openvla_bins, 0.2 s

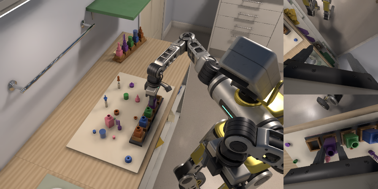R 59 33 1304, -1 71 71, -36 66 -66, 35. L 207 234 667, -1 71 71, 35 66 -66, 110. Base. Camera 1837, 1 -71 -70

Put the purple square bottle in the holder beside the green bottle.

128 131 131 128 128 128 56 128 128 128 128 128 128 255 128 128 128
